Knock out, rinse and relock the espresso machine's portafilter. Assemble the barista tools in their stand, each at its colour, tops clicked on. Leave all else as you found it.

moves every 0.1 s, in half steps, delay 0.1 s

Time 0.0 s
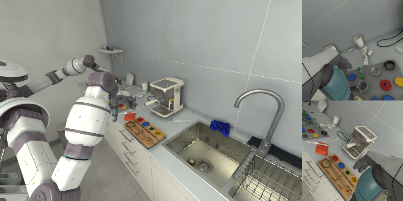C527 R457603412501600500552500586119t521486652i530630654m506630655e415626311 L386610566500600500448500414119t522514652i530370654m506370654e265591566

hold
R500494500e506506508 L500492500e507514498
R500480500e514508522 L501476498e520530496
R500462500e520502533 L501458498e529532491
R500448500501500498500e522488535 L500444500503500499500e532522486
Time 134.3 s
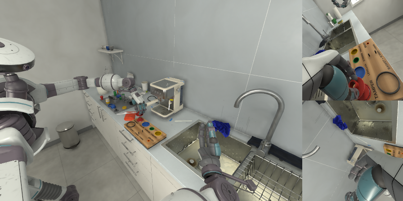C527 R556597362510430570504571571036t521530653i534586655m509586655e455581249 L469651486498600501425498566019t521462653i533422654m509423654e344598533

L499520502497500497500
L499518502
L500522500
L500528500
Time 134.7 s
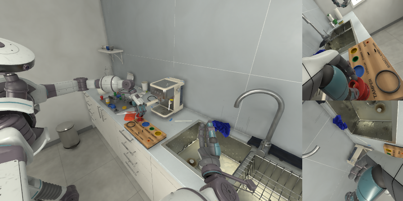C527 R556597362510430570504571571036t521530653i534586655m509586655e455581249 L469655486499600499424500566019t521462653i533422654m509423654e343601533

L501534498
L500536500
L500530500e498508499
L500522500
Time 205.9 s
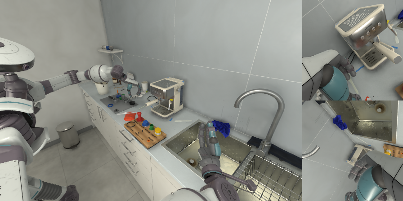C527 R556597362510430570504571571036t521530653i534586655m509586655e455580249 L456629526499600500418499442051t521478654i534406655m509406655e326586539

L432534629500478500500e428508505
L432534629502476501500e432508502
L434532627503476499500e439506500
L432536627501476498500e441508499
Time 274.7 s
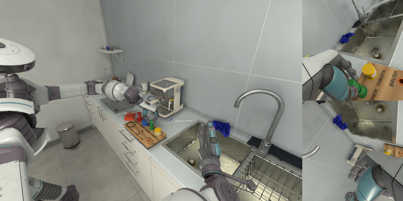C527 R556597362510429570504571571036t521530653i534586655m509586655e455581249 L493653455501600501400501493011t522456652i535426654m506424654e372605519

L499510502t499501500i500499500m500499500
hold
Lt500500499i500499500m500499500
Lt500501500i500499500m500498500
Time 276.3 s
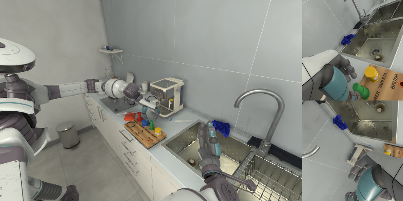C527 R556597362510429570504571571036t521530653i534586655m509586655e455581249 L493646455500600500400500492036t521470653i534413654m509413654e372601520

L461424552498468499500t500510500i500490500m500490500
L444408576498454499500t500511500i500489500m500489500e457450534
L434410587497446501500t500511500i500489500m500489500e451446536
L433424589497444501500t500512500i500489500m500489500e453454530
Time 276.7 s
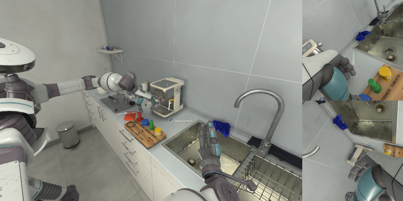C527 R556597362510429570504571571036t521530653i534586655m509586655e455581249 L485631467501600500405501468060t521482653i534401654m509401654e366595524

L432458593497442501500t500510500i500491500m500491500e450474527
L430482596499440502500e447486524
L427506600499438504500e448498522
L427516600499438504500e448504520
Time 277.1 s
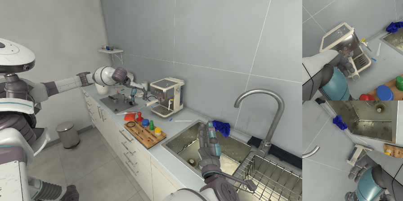C527 R556597362510429570504571571036t521530653i534586655m509586655e455581249 L471623486502600498426500432082t521493653i534391654m509391654e355589531

L427528600499436504500e449512518
L427530600499436502500e450514514
L427534600499438502500e449514514
L427538600499438502500e445482517
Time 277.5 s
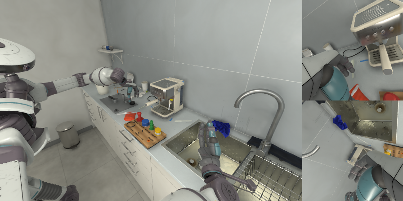C527 R556597362510430570504571571036t521530653i534586655m509586655e455581249 L456627506503600497463498407082t521494653i534391654m509391654e344591534

L427542600497438501500e447454518
L427538600497438501500e450440516
L426540597497438503500e456446512
L428536598499438504500e459448509
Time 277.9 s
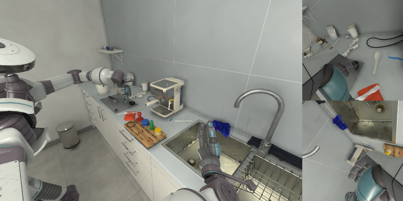C527 R556597362510430570504571571036t521530653i534586655m509586655e455581249 L441635526504600496506496400082t521494653i534391654m509391654e333584538

L428536598499438502500e466454505
L428538598499438502500e469466504
L427538600497438501500e469490504
L428536598497438501500e473494503
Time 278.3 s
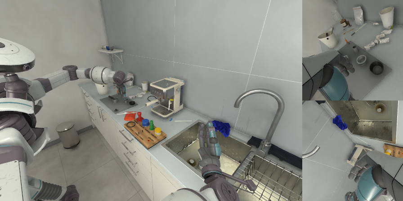C527 R556597362510429570504571571036t521530653i534586655m509586655e455581249 L426643546505600497548495412082t521494653i534391654m509391654e325576539

L426540597497438501500e478494503
L428534598499440502500e480502502
L428534598499440502500e480516502
L428538598499440502500e487524502
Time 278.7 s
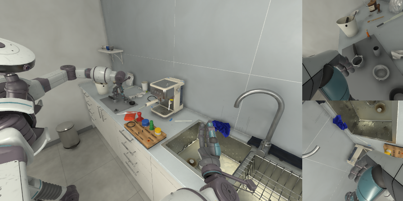C527 R556597362510429570504571571036t521530653i534586655m509586655e455581249 L411650566506600497581493441082t521494653i534391654m509391654e320575540

L428540596497438501500e496524501
L432536593498440499500e500524500
L443534578500452500500e504522499
L457534557500464500500e506520500
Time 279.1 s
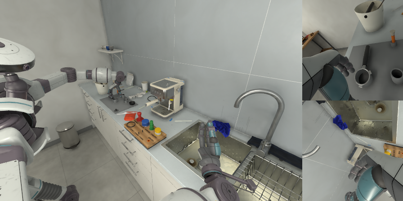C527 R556597362510429570504571571036t521530653i534586655m509586655e455581249 L397658586507600498598493481082t521494653i534391654m509391654e318580540

L476524532502480501500
L488514515502490501500
L499506504
hold
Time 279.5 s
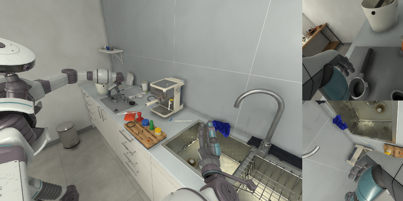C527 R556597362510429570504571571036t521530653i534586655m509586655e455581249 L392662592507600499600493494082t521494653i534391654m509391654e318583540

hold
hold
L500512500t500496500i500504500m500503500
L500526500t500494500i500506500m500505500
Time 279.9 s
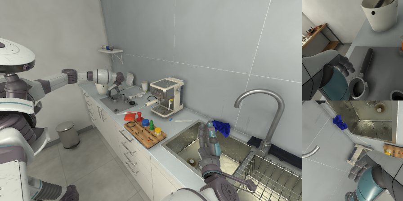C527 R556597362510429570504571571036t521530653i534586655m509586655e455581249 L392663592507600499600493494082t521494653i534391654m509391654e319583540

L500534500
L500532500t500495500i500506500m500505500
L498526499t500496500i500505500m500505500
L498520499t500496500i500505500m501500500
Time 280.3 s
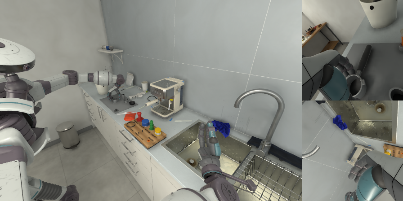C527 R556597362510430570504571571036t521530653i534586655m509586655e455581249 L392669592507600499600493494069t521487653i534398654m509396654e319586540

L500510500t500496500i500505500m500498500
Lt500496500i500505500
Lt500496500i500505500
Lt500496500i500499500
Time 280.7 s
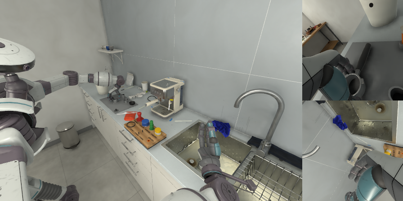C527 R556597362510429570504571571036t521530653i534586655m509586655e455581249 L392671592507600499600493494062t521483653i534404654m509396654e320587540

Lt500500499i499500500
Lt501488498i499506499m500507499
Lt502475496i499514498m500513498
Lt503466493i499519497m500517497
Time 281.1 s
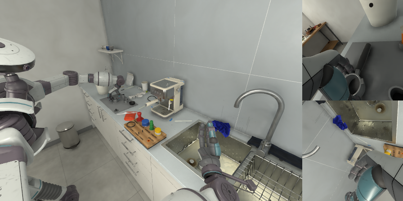C527 R556597362510429570504571571036t521530653i534586655m509586655e455581249 L392671592507600499600493494058t521480653i533404654m509399654e320587540

Lt503469493m500511498
Lt503466492i498523496m500513497
hold
hold
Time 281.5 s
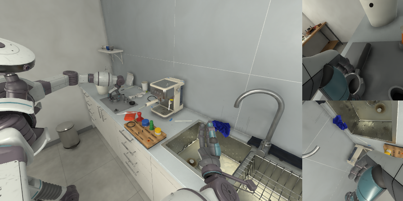C527 R556597362510429570504571571036t521530653i534586655m509586655e455581249 L392671592507600499600493494053t521478653i534404655m509404653e320587540

hold
L501492498500502500500
L502482494500506500500
L507474475500518500500
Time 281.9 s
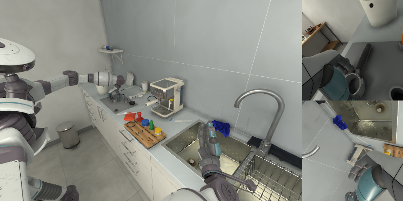C527 R556597362510430570504571571036t521530653i534586655m509586655e455581249 L392670592507600499600493493053t521478653i534405655m509404653e320587540

L511472451500532500500
L515472427500548500500e463472504
L519468416500556500500
L523468409500560500500
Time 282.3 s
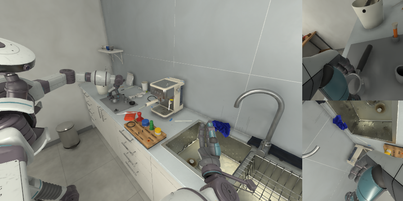C527 R556597362510429570504571571036t521530653i534586655m509586655e455581249 L395665581506600498595493468053t520478653i534405655m509404653e314583540

L523472409499562502500t505466491
L527474410499562502500e472480501
L528472412500560500500e477478500
L530470413498560499500e483480500
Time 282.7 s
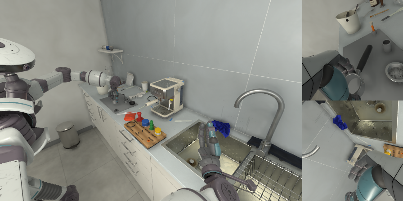C527 R556597362510430570504571571036t521530653i534586655m509586655e455581249 L400659562504600496572494431053t521478653i534405655m509404653e307579541

L530468413498560499500e485482499
L532472414500560500500e492484499
L533470416500560500500e496484499
L536474415500560500500e496486501
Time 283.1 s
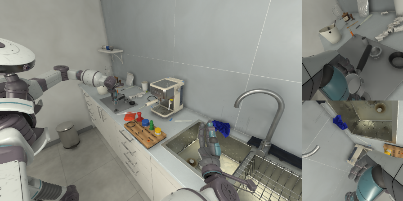C527 R556597362510429570504571571036t521530653i534586655m509586655e455581249 L406653544502600494537494407053t521478653i534405655m509404653e304575541

L537472418498560499500e503486499
L539472418498560499500e504484499
L541470419498560499500e509484499
L544472418499560497500t505466491e506486500
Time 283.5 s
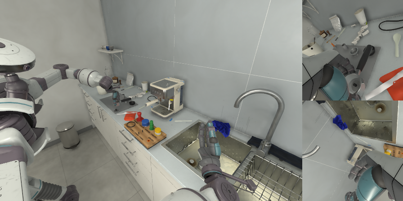C527 R556597362510429570504571571036t521530653i534586655m509586655e455581249 L414648527498600493494493400053t521478653i534405655m509404653e305572540

L545470418499562497500e511486500
L545472420498562499500e515486499
L547472421498560499500e522488499
L550470422499560497500e524486498
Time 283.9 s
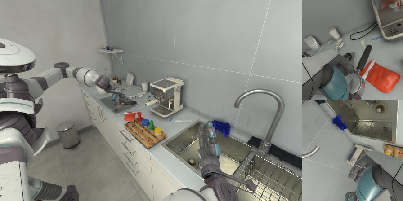C527 R556597362510429570504571571036t521530653i534586655m509586655e455581249 L422642511495600495453493412053t522478653i535404655m509404653e308569540

L552478423499560497500e528492499
L554484424499560497500e532492499
L554498424498560499500e539498499
L558514425496560499500e546506497
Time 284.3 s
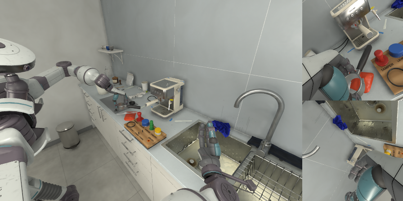C527 R556597362510430570504571571036t521530653i534586655m509586655e455581249 L432638495493600497420493440053t522478653i535404655m509404653e315567540

L558536425496560499500e549516498
L559554427496560499500e556526496
L560564430499560497500e561532494
L555558439497552497500e558530491
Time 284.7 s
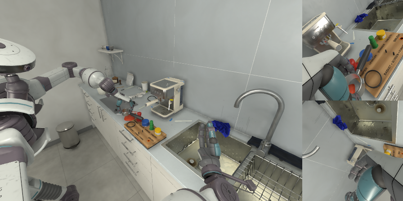C527 R556597362510430570504571571036t521530653i534586655m509586655e455581249 L444646479492600500403492479053t522478653i535404655m509404653e326569539

L545554450496542499500e552526491
L530540470496526499500
L513530486499512497500
hold
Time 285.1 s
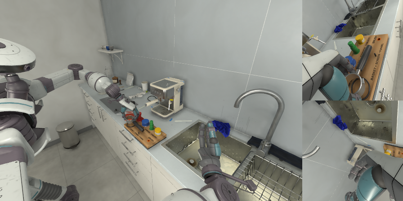C527 R556597362511430570504571571036t521530653i534586655m509586655e455581249 L452656470492600501400492505053t522478653i535404655m509404653e337573537

L500504500
hold
L502500501498500499500
hold
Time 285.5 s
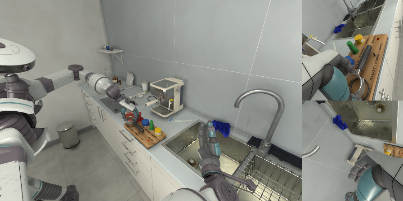C527 R556597362510429570504571571036t521530653i534586655m509586655e454581249 L452657470493600501400493506053t522478653i535404655m509404653e338575537

hold
hold
hold
hold
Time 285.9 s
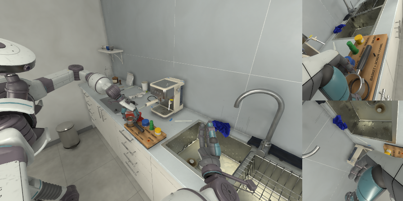C527 R556597362510429570504571571036t521530653i534586655m509586655e455581249 L452657470493600501400493506053t522478653i535404655m509404653e338575537

L500500500
hold
hold
hold
